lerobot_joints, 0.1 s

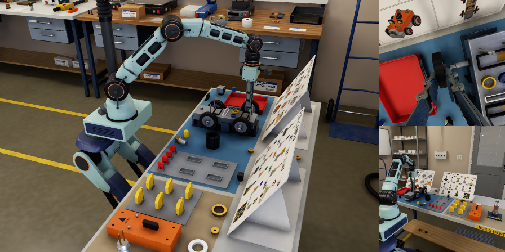R joints -21 40 5 69 -3 72 26, 578 240 97, 0 0 -100, 0 -100 0, 18. Torso joints 245. Base. Camera 877 -1221 848, -33 79 -51, 93 37 -3
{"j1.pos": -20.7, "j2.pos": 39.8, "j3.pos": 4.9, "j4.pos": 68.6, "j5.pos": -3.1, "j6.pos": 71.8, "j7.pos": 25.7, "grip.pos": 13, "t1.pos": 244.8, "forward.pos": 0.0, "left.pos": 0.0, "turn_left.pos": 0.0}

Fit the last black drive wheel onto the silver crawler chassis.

{"j1.pos": -20.1, "j2.pos": 39.0, "j3.pos": 4.8, "j4.pos": 69.9, "j5.pos": -3.0, "j6.pos": 71.4, "j7.pos": 25.0, "grip.pos": 0, "t1.pos": 244.9, "forward.pos": -0.1, "left.pos": -0.1, "turn_left.pos": 0.0}
